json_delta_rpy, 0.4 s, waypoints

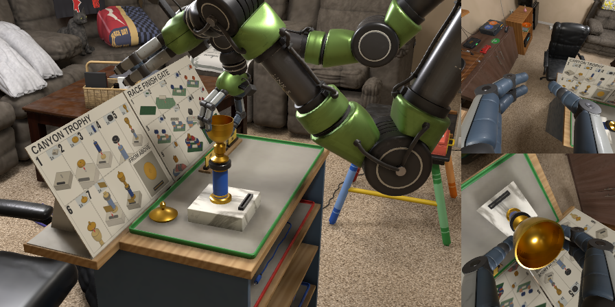R 690 -134 1050, 21 37 -90, 43 79 43, 65, tips 0 -43 145, 12 40 147, -12 39 147. L 648 319 1329, 81 14 -57, 17 -98 0, 32, tips 0 25 146, 12 -24 147, -12 -24 147. Base. Camera 132 1164 1614, 34 -84 -41, -93 -37 -1

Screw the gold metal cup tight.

{"right": {"position": {"x": -0.2, "y": -0.7, "z": -0.1}, "rotation": {"roll": -0.2, "pitch": 0.6, "yaw": -58.8}, "grip": 0.40, "thumb": {"thumb_x": 0.0, "thumb_y": 12.0, "thumb_z": -1.1}, "index": {"index_x": 0.0, "index_y": -7.5, "index_z": -0.9}, "middle": {"middle_x": 0.0, "middle_y": -6.6, "middle_z": -0.9}}, "left": {"position": {"x": 0.0, "y": 0.2, "z": 0.0}, "rotation": {"roll": 0.0, "pitch": -0.1, "yaw": 0.0}, "thumb": {"thumb_x": 0.0, "thumb_y": 0.3, "thumb_z": 0.1}, "index": {"index_x": 0.0, "index_y": -0.7, "index_z": -0.2}, "middle": {"middle_x": 0.0, "middle_y": 0.3, "middle_z": -0.2}}, "base": {"forward": -0.2, "left": 0.2, "turn_left": 0.0}}
